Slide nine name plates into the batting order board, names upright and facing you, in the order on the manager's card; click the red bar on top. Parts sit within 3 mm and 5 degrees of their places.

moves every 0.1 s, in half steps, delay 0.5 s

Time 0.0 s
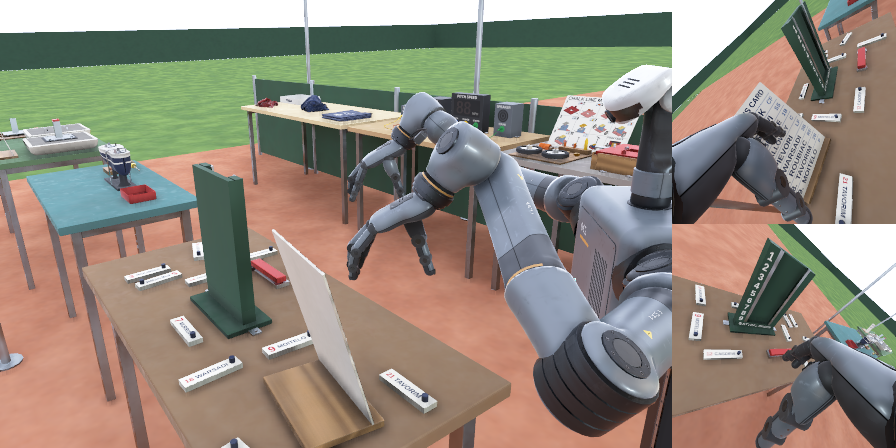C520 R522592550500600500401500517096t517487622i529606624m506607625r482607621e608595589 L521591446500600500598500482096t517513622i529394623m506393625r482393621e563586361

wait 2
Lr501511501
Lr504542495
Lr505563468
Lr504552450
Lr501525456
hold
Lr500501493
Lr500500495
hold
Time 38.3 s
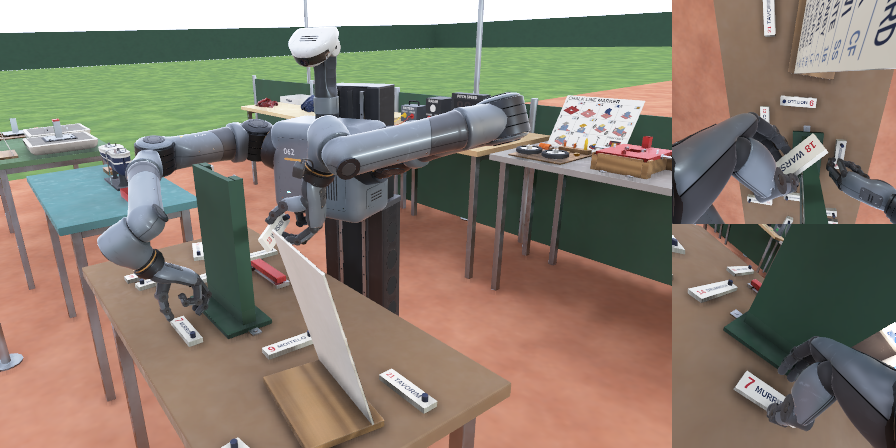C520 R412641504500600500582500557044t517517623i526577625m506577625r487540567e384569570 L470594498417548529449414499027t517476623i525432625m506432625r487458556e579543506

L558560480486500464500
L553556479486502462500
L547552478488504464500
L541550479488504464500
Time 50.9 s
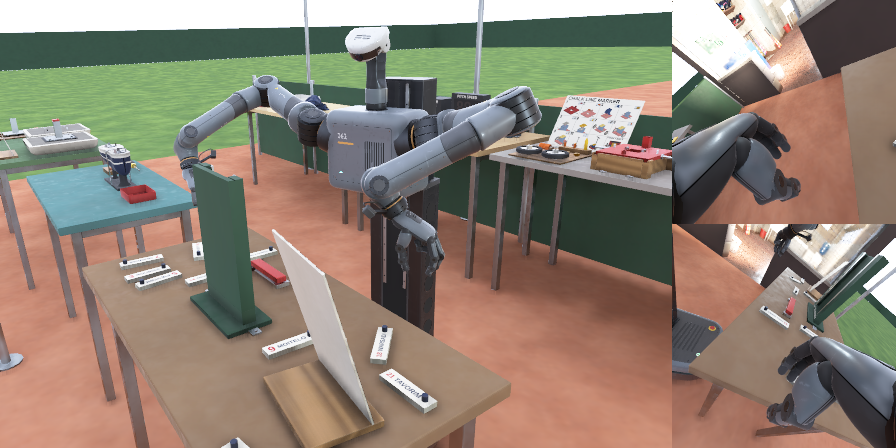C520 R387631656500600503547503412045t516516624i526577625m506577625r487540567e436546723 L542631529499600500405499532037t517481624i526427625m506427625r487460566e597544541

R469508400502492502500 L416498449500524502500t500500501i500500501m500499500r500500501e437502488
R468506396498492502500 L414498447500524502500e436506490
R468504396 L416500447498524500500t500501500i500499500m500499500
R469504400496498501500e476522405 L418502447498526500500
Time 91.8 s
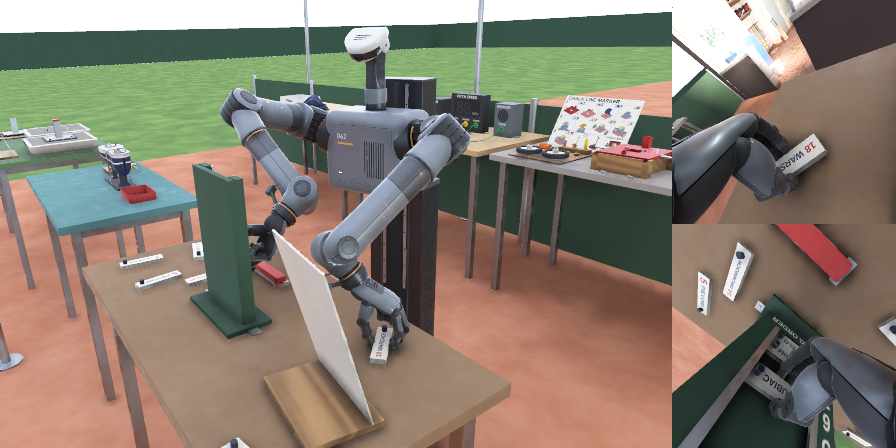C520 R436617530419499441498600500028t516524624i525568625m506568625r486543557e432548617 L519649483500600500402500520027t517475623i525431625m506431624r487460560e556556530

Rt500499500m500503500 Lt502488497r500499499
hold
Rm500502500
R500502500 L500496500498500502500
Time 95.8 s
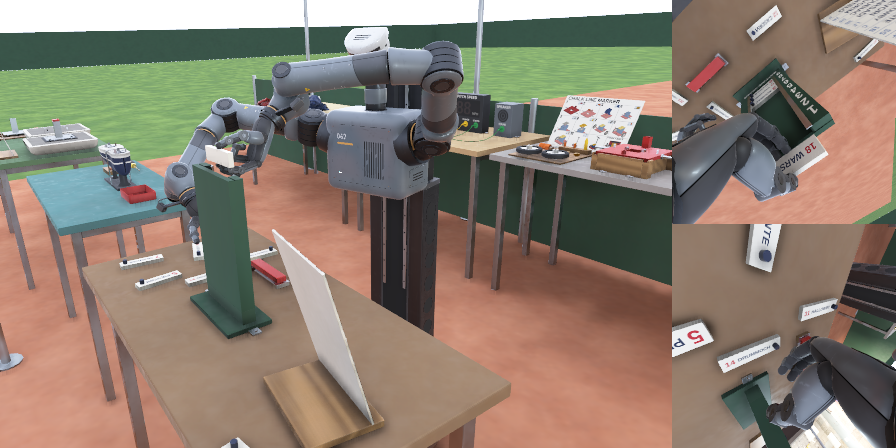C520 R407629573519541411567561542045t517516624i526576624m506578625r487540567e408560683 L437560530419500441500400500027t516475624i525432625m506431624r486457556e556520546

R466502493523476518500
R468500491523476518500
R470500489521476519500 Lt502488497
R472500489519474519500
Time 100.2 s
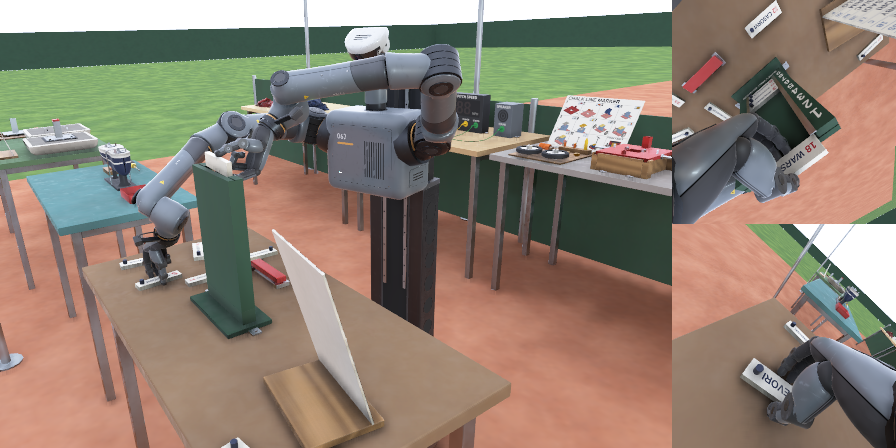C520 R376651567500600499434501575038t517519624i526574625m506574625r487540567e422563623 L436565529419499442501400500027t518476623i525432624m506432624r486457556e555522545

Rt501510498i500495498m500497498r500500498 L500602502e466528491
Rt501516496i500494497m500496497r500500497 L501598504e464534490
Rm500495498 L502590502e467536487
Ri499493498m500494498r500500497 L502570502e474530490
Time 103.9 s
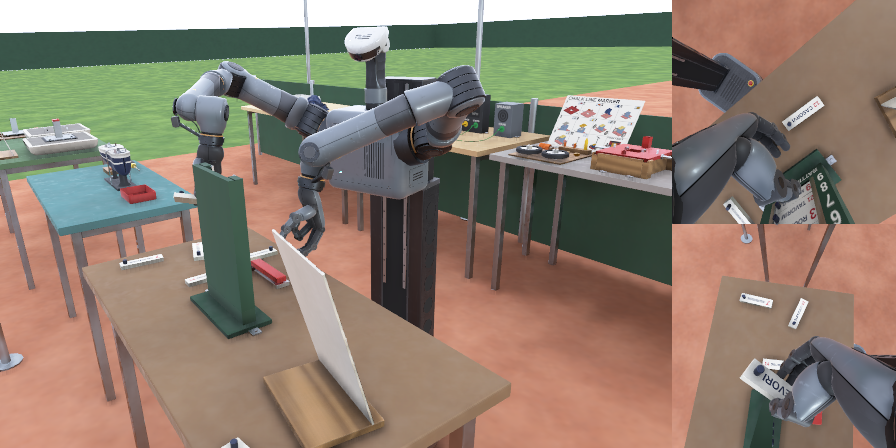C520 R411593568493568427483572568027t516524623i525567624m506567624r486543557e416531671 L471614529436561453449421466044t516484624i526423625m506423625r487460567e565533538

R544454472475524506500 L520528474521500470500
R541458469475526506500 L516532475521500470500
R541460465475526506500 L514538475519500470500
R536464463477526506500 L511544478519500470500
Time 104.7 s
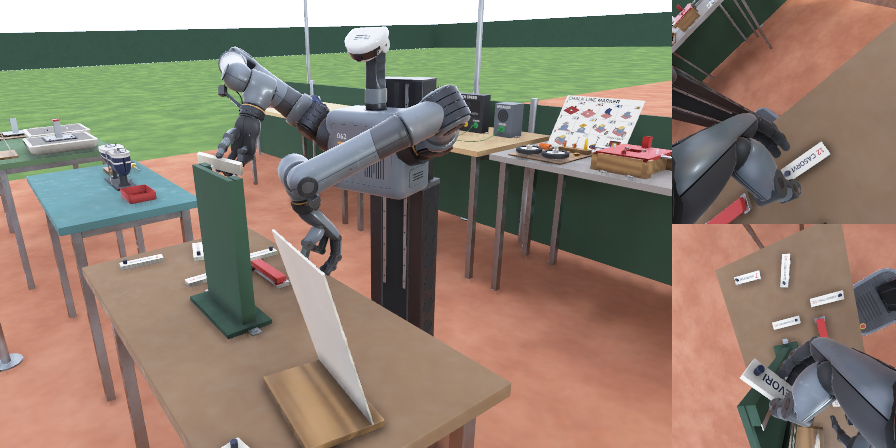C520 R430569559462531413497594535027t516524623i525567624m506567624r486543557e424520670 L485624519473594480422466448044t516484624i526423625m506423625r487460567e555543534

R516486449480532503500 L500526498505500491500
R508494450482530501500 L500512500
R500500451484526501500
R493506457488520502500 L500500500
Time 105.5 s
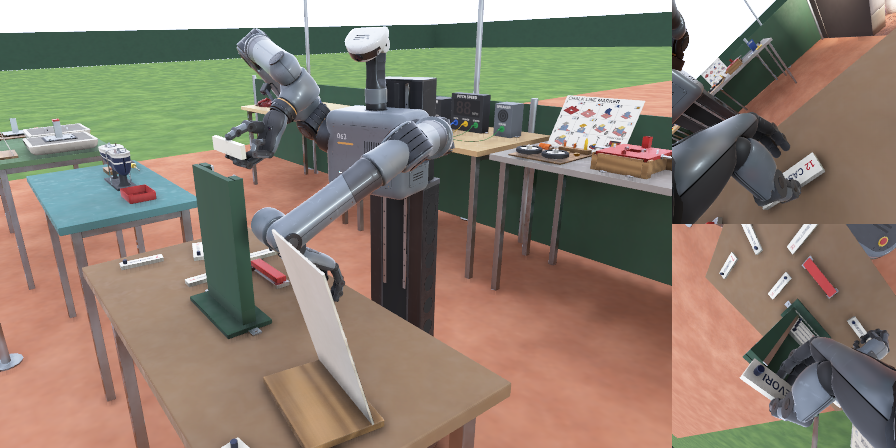C520 R441558539426504433500600506027t516524623i525567624m506567624r486543557e443509642 L487641515500600500417501444044t516484624i526423625m506423625r487460567e537561534

hold
hold
hold
hold
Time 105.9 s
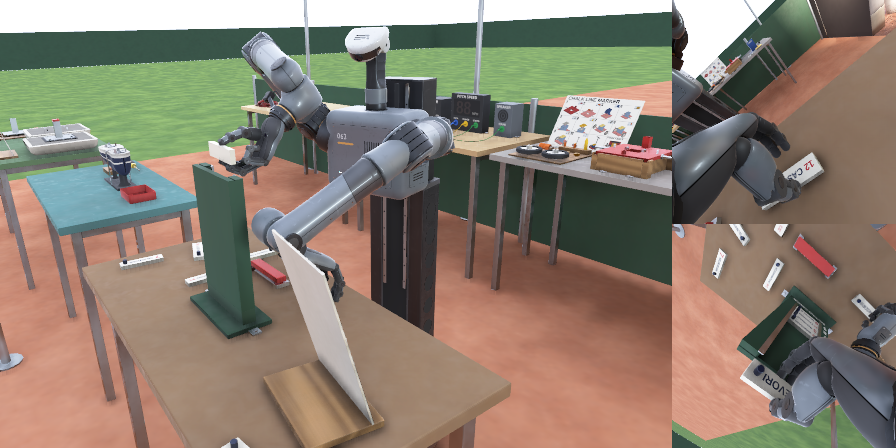C520 R438560531419500441500600500027t516524623i525567624m506567624r486543557e447512632 L487641515500600500417500444044t516484624i526423625m506423625r487460567e537561534

hold
hold
hold
hold
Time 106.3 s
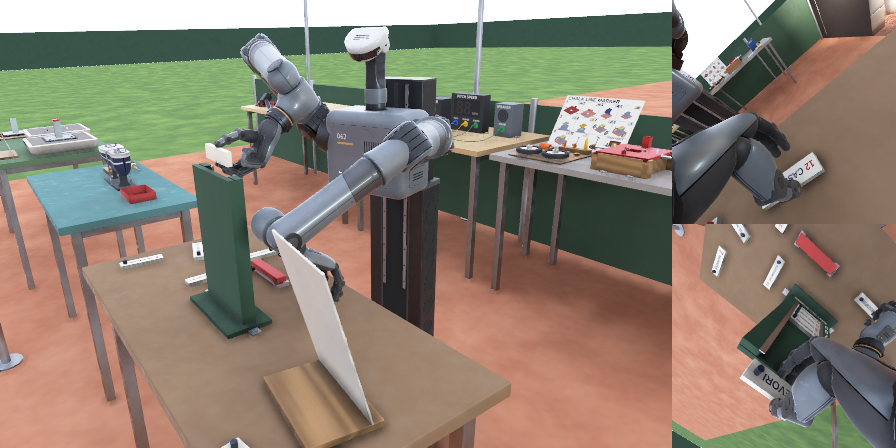C520 R437561530419500441500600500027t516524623i525567624m506567624r486543557e447513632 L487641515500600500417500444044t516484624i526423625m506423625r487460567e537560534

hold
L500500502
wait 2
R497508494498500500500 L500500500
R494516489496498501500
R495520493
R498520498
R500520502
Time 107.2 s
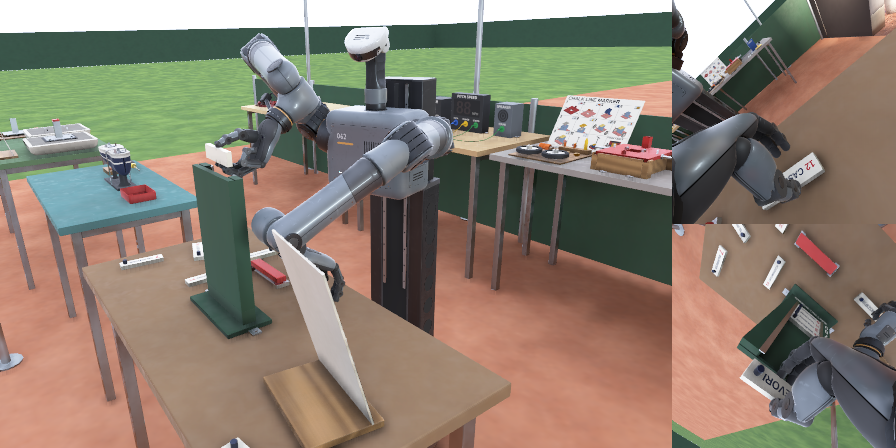C520 R437561531419500441500600500027t516524623i525567624m506567624r486543557e447513632 L487641515500600500417500444044t516484624i526423625m506423625r487460567e537560534

R500524502
R498532498
R500546498e504506487
R500564500e505512481
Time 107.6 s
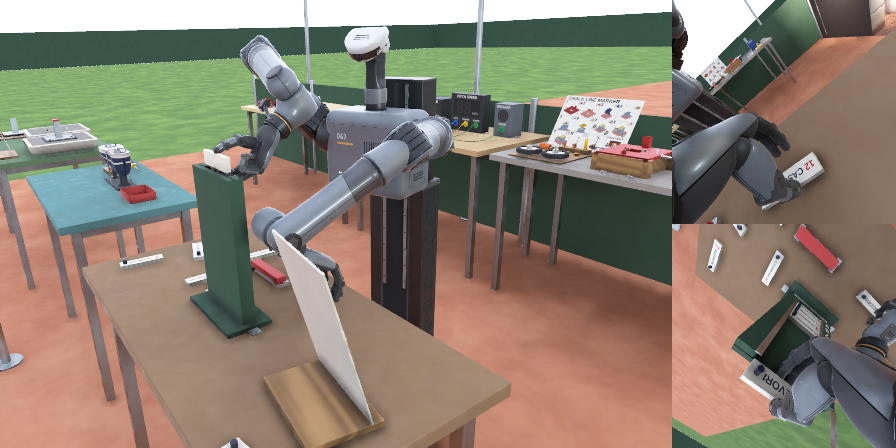C520 R436564529420499440500600499027t516523623i525567624m506567624r486543557e446514631 L487641515500600500417500444044t516484624i526423625m506423625r487460567e537560534

R498582500e502522473
R498594500e503530467
R498598500e504532465
R500580500
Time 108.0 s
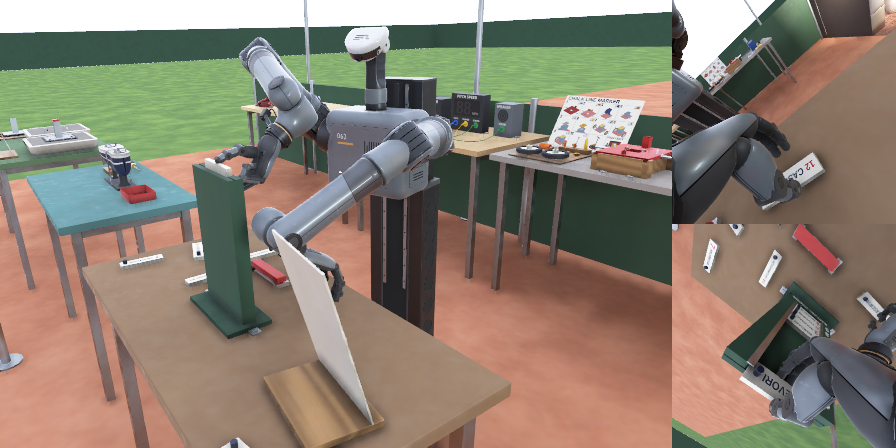C520 R437570529420499440500600499027t516523624i525566624m506567624r486543557e446515629 L487641515500600500417500444044t516484624i526423625m506423625r487460567e537561534

R500558500498498500500
R500536500
R498524500t501511498i500495499m500496499
R498512500t500504500i500498500m500498500
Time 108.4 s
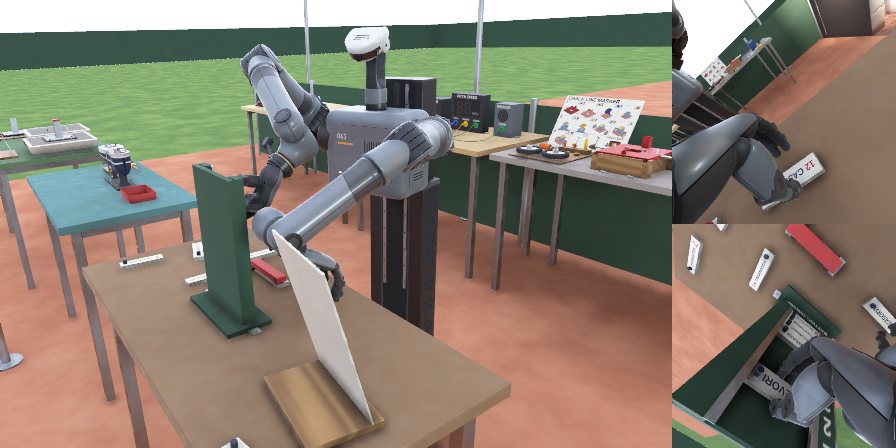C520 R437589529420499440500600499027t516523624i525567624m506567624r486543557e447519623 L487641515500600500417500444044t516484624i526423625m506423625r487460567e537561534

Rt500499500i500501500m500501500
Rt500499500i500501500
Rt500499500i500502500m500502500
Rt500498500i500503500m500503500
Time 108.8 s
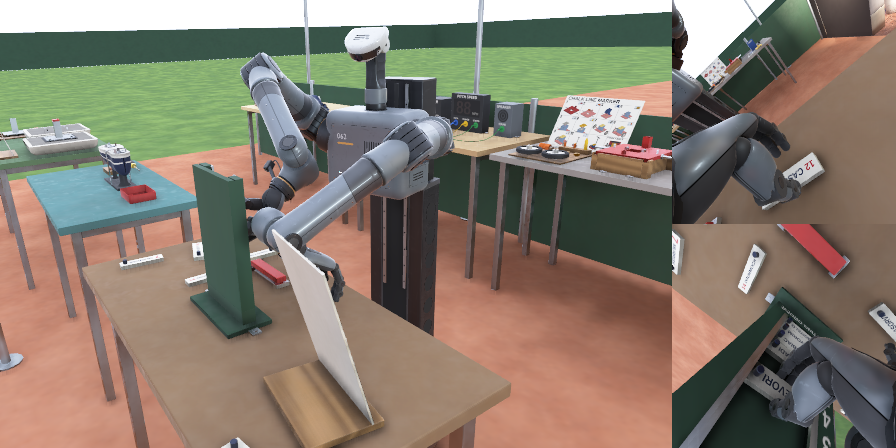C520 R437601529420499440500600498027t516523624i525567624m506567624r486543556e448525618 L487641515500600500417500444044t516484624i526423625m506423625r487460567e537560534

Ri500503500m500504500
Ri500503500m500504500
Rm500504500
Ri500502500m500504501
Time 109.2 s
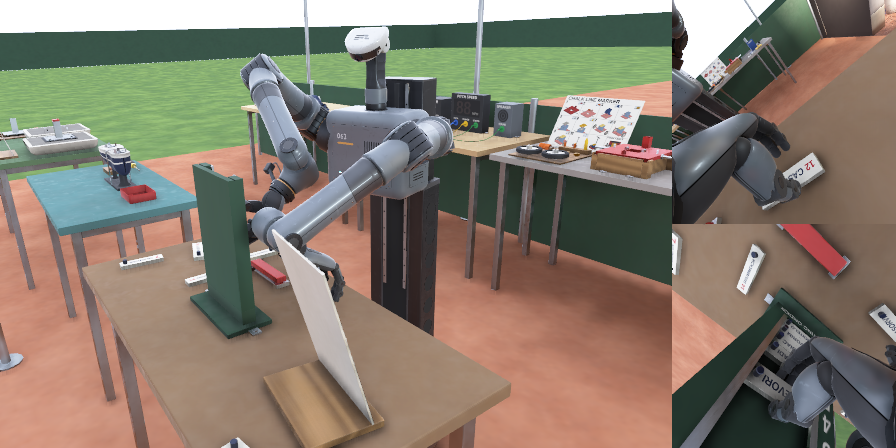C520 R437602529420499440500600498031t516521624i525568624m506568624r486543556e448526617 L487641515500600500417500444044t516484624i526423625m506423625r487460567e537560534

Ri500501500m500504501
Ri500499500m500505501
Ri500499500
hold
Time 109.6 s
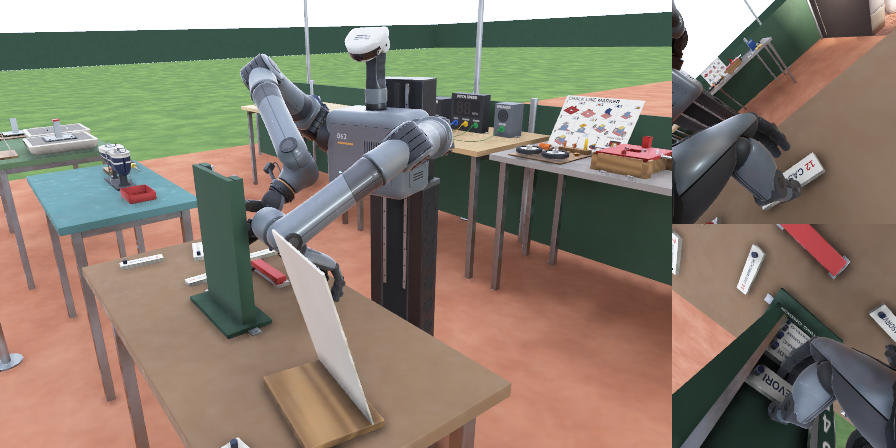C520 R437602529420499440500600498034t516519624i526571624m506569624r486543556e448525618 L487641515500600500417500444044t516484624i526423625m506423625r487460567e537561534

R498502498
hold
R500506500m500504501
R505512503
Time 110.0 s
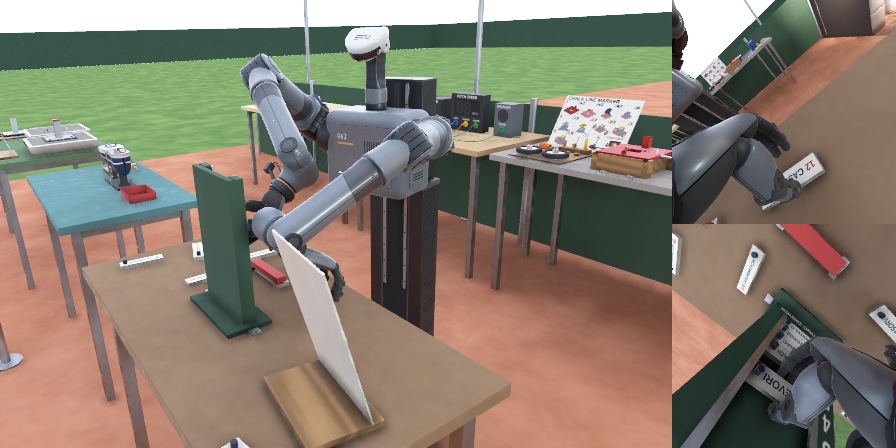C520 R437602529420499440500600498035t516519624i526571624m506570624r486543556e448525618 L487641515500600500417500444044t516484624i526423625m506423625r487460567e537561534

R509514507
R512514508
R514510510m500502501
R516506511t500498500i500503500m500505501r500499502
R518498513500502498500t501497500i501506500m500504500r500499505
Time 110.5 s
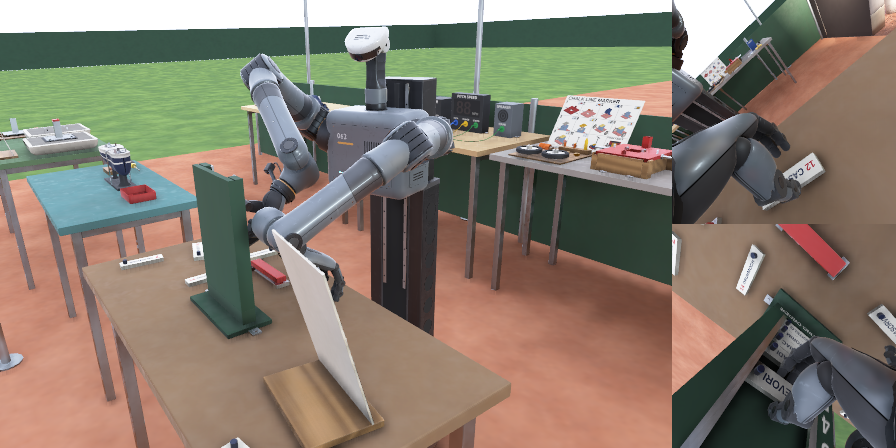C520 R437603529420499440500600498036t516519624i526571624m506572624r486543557e448526617 L487641515500600500417500444044t516484624i526423625m506423625r487460567e537561534

R521496515499504494500m500502499r500498506
R519496515498508488500r500498506
R515498516497512482500r500499505
R512502520496516476500r500500504
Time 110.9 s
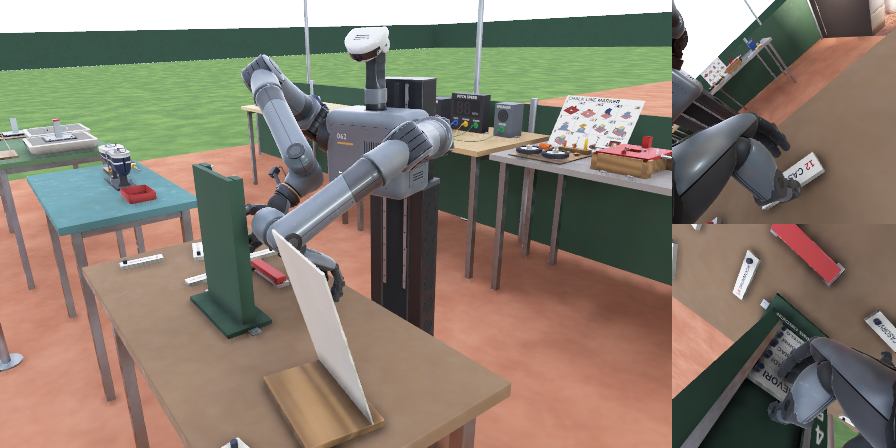C520 R440605532420499440500600498038t516519624i526571624m506575625r486543557e449526616 L487641515500600500417500444044t516484624i526423625m506423625r487460567e537561534

R512506522495520472500
R508510523495522470500
R502514524495520468500
R498514525495520468500
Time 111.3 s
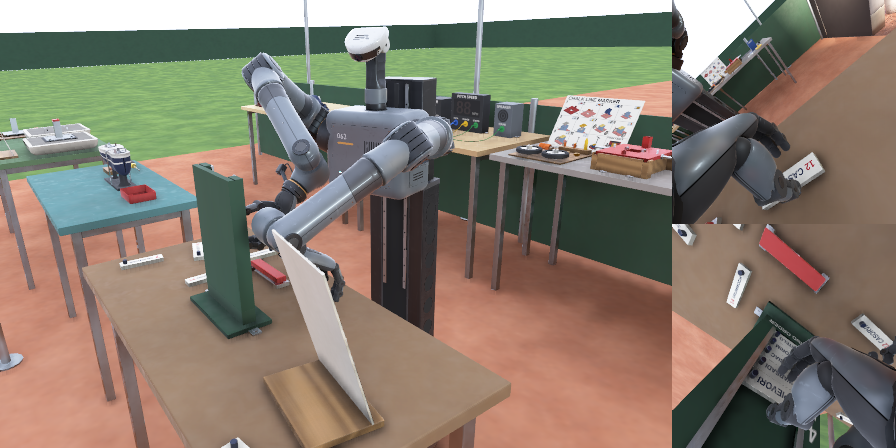C520 R444605535418504443507600497044t517516624i526577624m506577624r487540563e449525617 L487641515500600500417500444044t516484624i526423625m506423625r487460567e537561534

R496516527495522470500e469504523
R494516527495522470500e470504525
R492518528495520470500
R491518530495520470500
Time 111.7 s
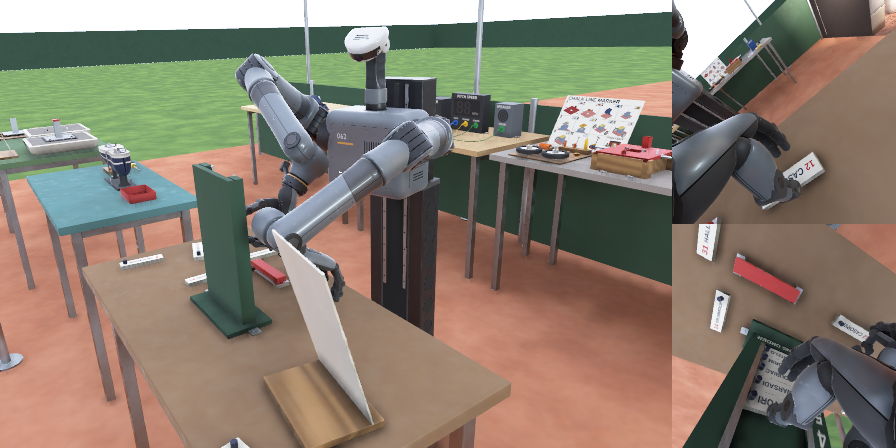C520 R446607540413520456527596491045t517516624i526577624m506577624r487540566e444525620 L487641515500600500417500444044t516484624i526423625m506423625r487460567e537561534

R489520532495522468500
R488520535495522468500
R488520535495520470500
R488520537495520470500
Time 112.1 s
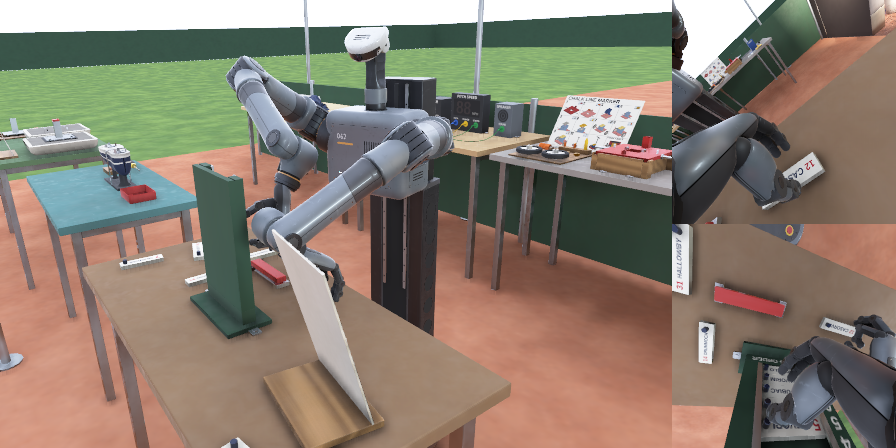C520 R445611546414540469546587482045t517516624i526577624m506577624r487540566e437527625 L487641515500600500417500444044t516484624i526423625m506423625r487460567e537561534

R488520538495522470500
R487520543495522470500
R485520545495522470500
R488520547495522470500
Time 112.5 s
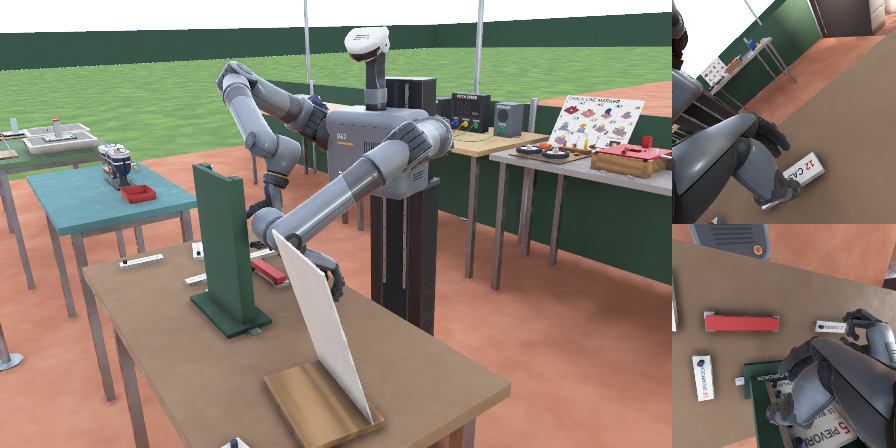C520 R442616554421558480562573470045t517516624i526577624m506577624r487540566e427530634 L487641515500600500417500444044t516484624i526423625m506423625r487460567e537561534

R488520549495520470500
R487518553495520470500
R487520557497522468500
R490520559497522470500
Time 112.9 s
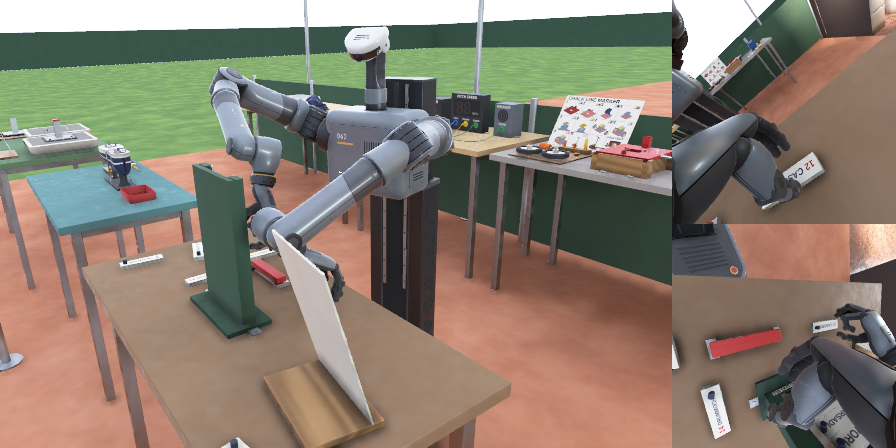C520 R440621563434574489571556457045t517516624i526577624m506577624r487540566e419534645 L487641515500600500417500444044t516484624i526423625m506423625r487460567e537561534

R490520562497522470500
R493520568497522470500
R496520572497522470500
R496524576497522470500
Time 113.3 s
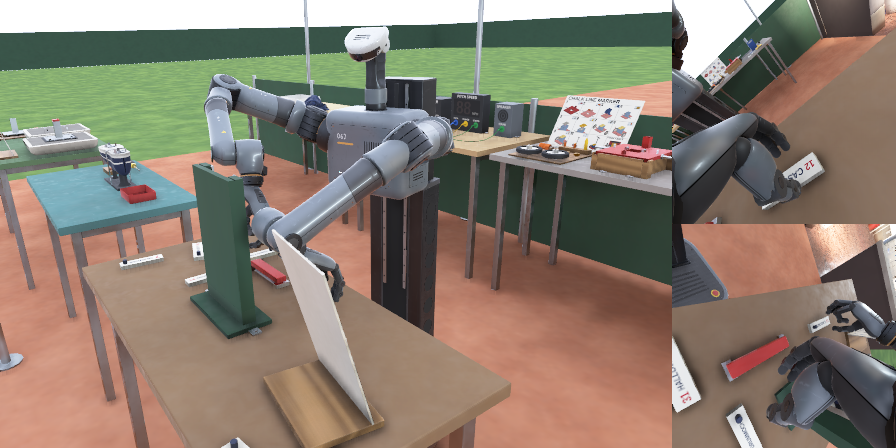C520 R437625574452587496573538443045t517516624i526577624m506577624r487540566e412540660 L487641515500600500417500444044t516484624i526423625m506423625r487460567e537561534

R498526573497522470500
R500530563497518472500
R502532548498514478500 L500500500
R503532530499512484500
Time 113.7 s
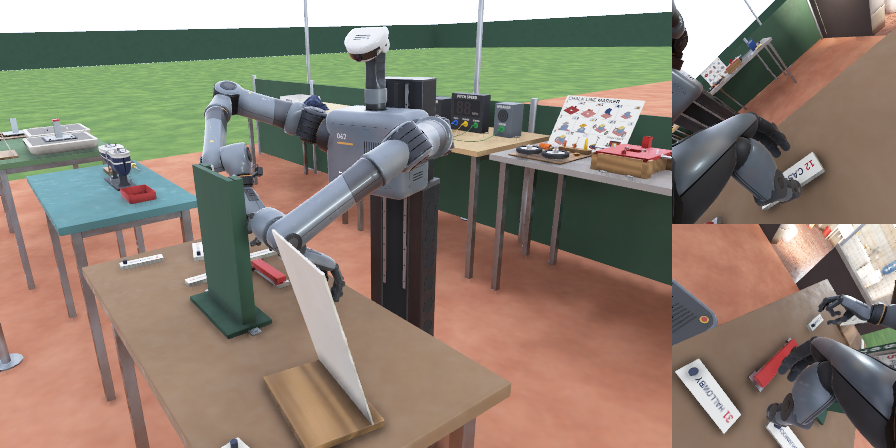C520 R436630589473596500569520430045t517516624i526577624m506577624r487540566e410546679 L487641515500600500417500444044t516484624i526423625m506423625r487460567e537561534

R502526514500508490500
R501516506
hold
hold
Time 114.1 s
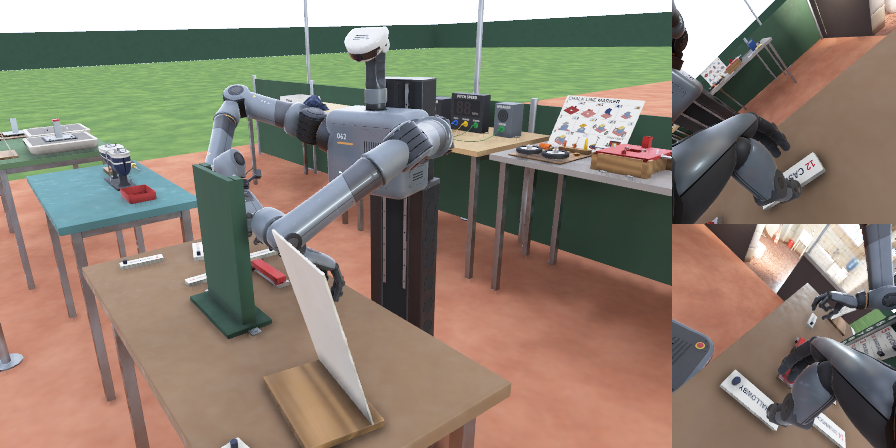C520 R435637604494600500560504420045t517516624i526577624m506577624r487540566e415551698 L487641515500600500417500444044t516484624i526423625m506423625r487460567e537561534

hold
hold
hold
hold
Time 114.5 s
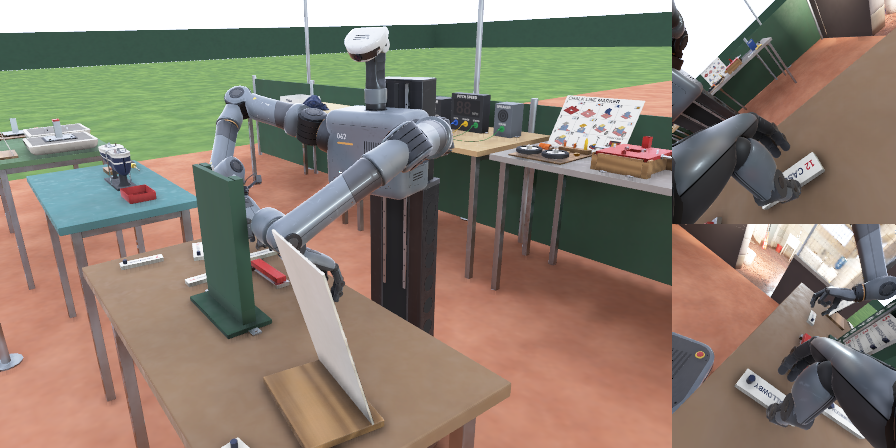C520 R436641607500600500557500418045t517516624i526577624m506577624r487540566e416553702 L487641515500600500417500444044t516484624i526423625m506423625r487460567e537561534

R498520498498500500500
R495538497
R498538498
R500528500t500504500i500498500m500498500
R500518500t500506500i500495500m500496500
R502512500m500496500
Rt500505499i500496500m500496500
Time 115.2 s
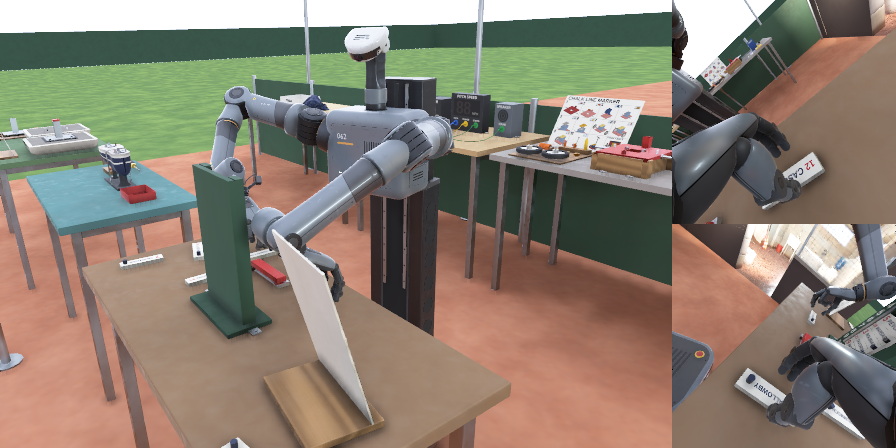C520 R436643607500600500557500418045t517516624i526577624m506577624r487540566e415553701 L487641515500600500417500444044t516484624i526423625m506423625r487460567e537561534

R500502500t500505499i500496500m500496500
Rt500504500i500496500m500496500
Ri500496500m500496500
Rt500499500i500501500m500501500
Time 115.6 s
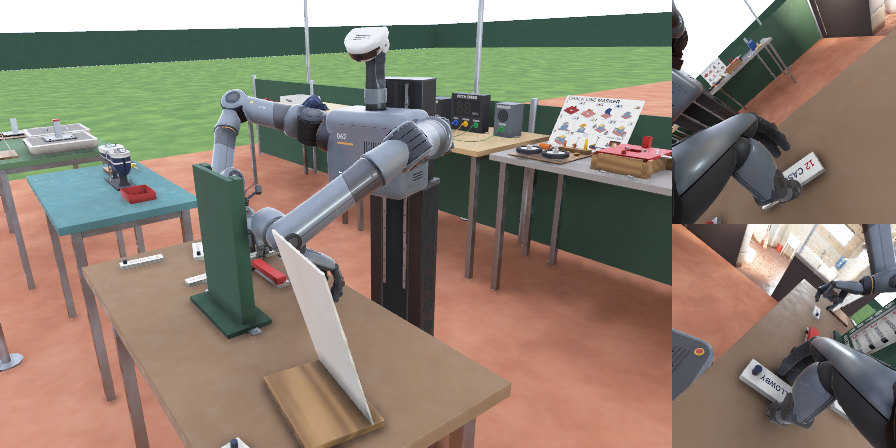C520 R435650606500600500557500418040t517519624i526575624m506575624r487540566e413555698 L487641515500600500417500444044t516484624i526423625m506423625r487460567e537561534

Rt500504499i500498500m500499500r500500499
Rt501510498i500496499m500497499r500500497
R500498500500500502500t501513497i500494499m500494498
R500488498501496504500r500500497
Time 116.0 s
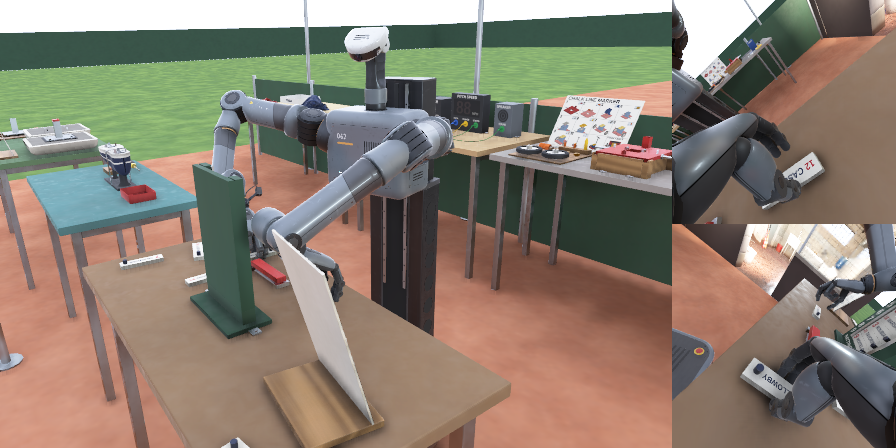C520 R435651606500600500557500418030t517524624i526570625m506570624r487540566e413556698 L487641515500600500417500444044t516484624i526423625m506423625r487460567e537561534

R501476494501492508500t501512497i499493498m500493498r500500497
R500462486504488513500e500478486
R496452476507484519500r500500497
R496442466510480523500r500500497
R497434458510476525500
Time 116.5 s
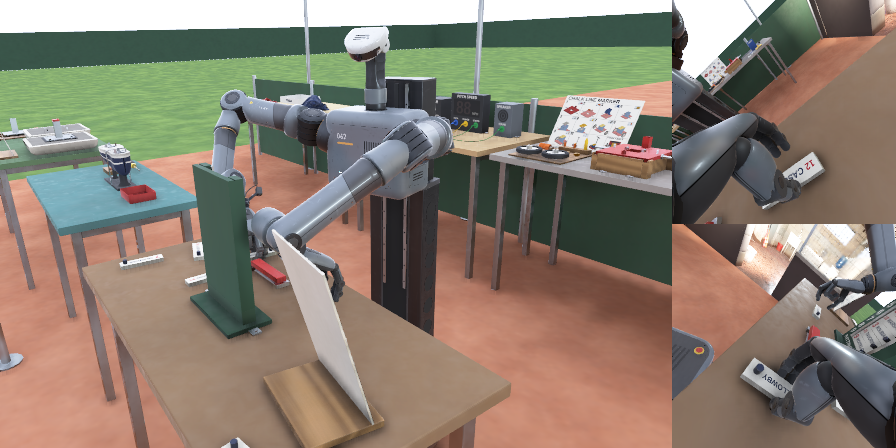C520 R435650606499600500557500418028t517526623i526570625m506570624r487540564e413555698 L487641515500600500417500444044t516484624i526423625m506423625r487460567e537561534

R498430452511476527500r500501497
R500430449511478527500
R501430447509478527500
R501428445509476529500r500501499e505456430
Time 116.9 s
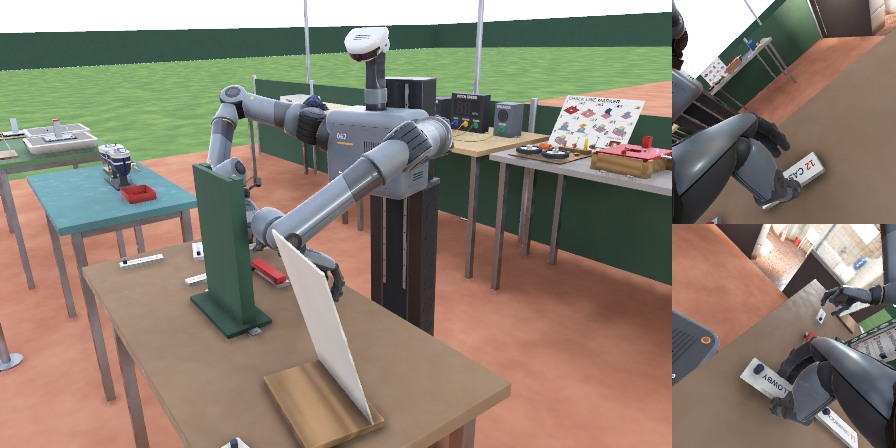C520 R435641602487599503565510425028t517525623i526569624m506569624r487541560e413551695 L487641515500600500417500444044t516484624i526423625m506423625r487460567e537561534

R503430447509478529500e510454429
R505432446509478527500e515458431
R507432446507478527500
R508432448507478529500
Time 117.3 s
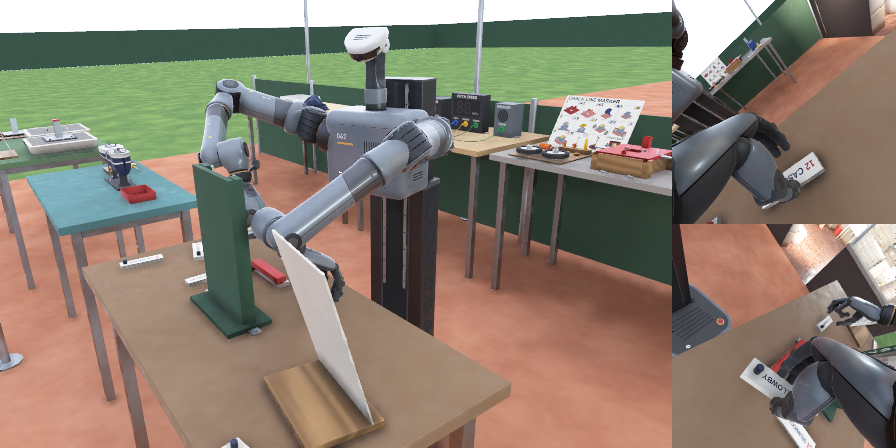C520 R434626592467594506573529438028t517525623i526569624m506569624r487541557e411545683 L487641515500600500417500444044t516484624i526423625m506423625r487460567e537561534

R508434450507478529500
R510434450507478529500
R512436449507480529500
R514438451505480530500
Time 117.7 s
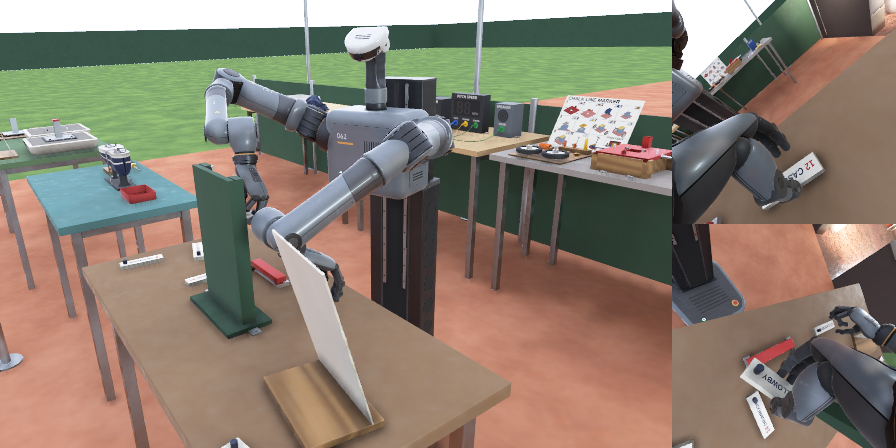C520 R434610580447584504574549454028t517525623i526569624m506569624r486542556e414536668 L487641515500600500417500444044t516484624i526423625m506423625r487460567e537560534

R512440453505478530500
R512440453505478530500
R515440455503478530500e548468462
R515444457503478530500
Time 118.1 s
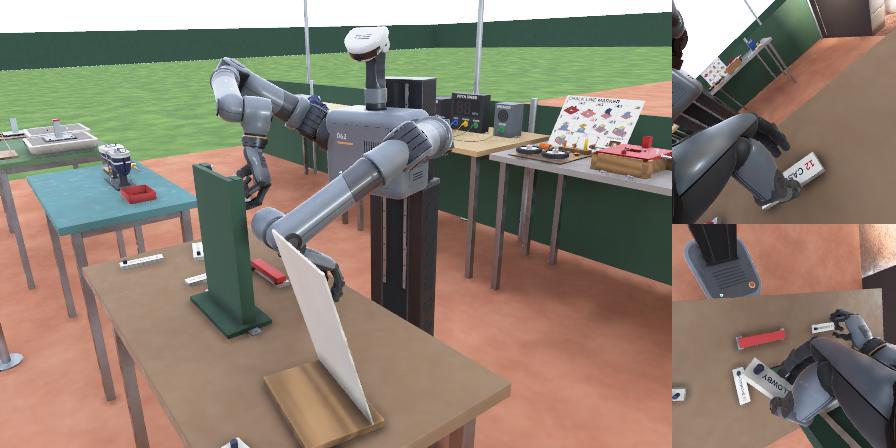C520 R436595568429570498567567469028t517525623i526569624m506569624r486542556e420528654 L487641515500600500417500444044t516484624i526423625m506423625r487460567e537560534

R515446457503478530500
R513450459503476528500
R512454462503476528500
R510458462501476528500
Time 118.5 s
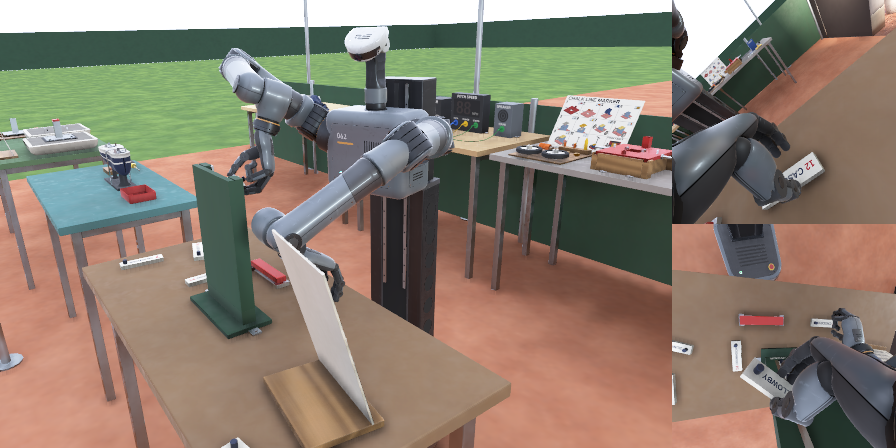C520 R439581557416553487555582482028t517525623i526569624m506569624r486542556e428521643 L487641515500600500417500444044t516484624i526423625m506423625r487460567e537560534

R508464462501476528500
R504468463503476528500
R496478464502476526500
R490486465502474526500
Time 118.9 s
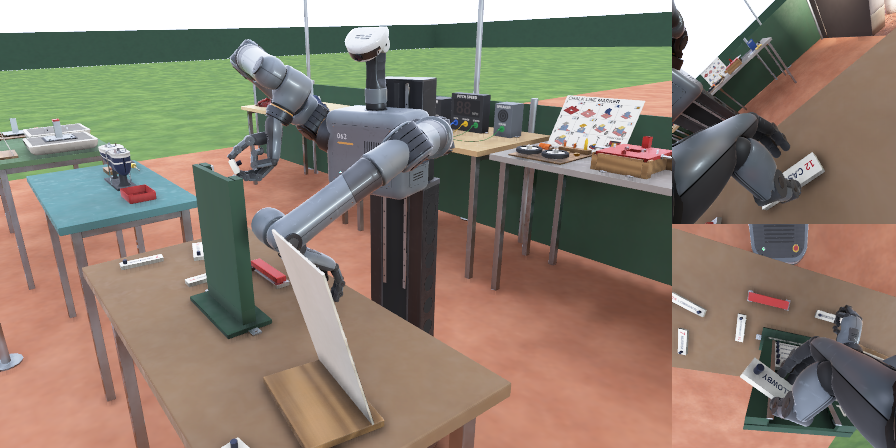C520 R442569548410534473538592492028t517525623i526569624m506569624r486542556e438516636 L487641515500600500417500444044t516484624i526423625m506423625r487460567e537560534

R483496468502478522500
R480506475501484516500
R479510481500488510500
R482510487499490508500
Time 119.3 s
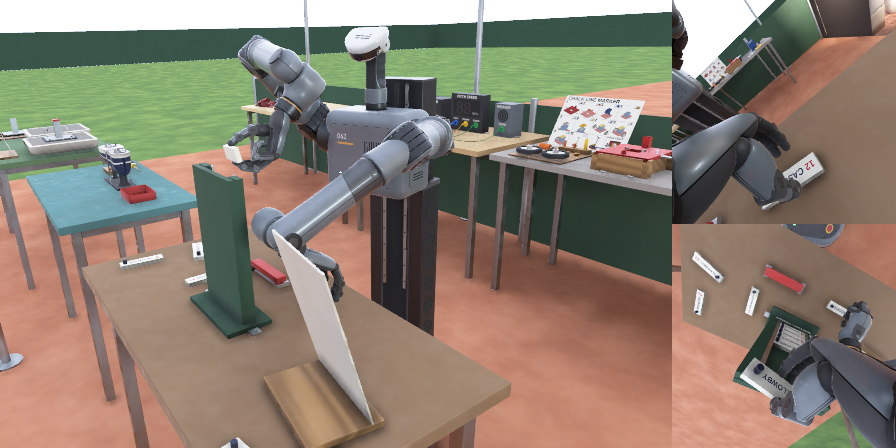C520 R443560539411515457518598498028t517525623i526569624m506569624r486542556e445514632 L487641515500600500417500444044t516484624i526423625m506423625r487460567e537560534

R489504494
hold
hold
hold
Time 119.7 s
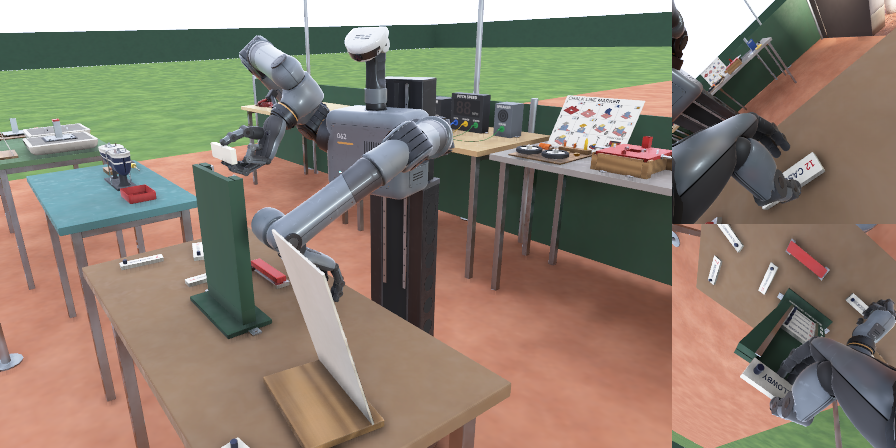C520 R440560531417502444503600500028t517525623i526569624m506569624r486542556e446514631 L487641515500600500417500444044t516484624i526423625m506423625r487460567e537560534

hold
hold
R500500500
hold
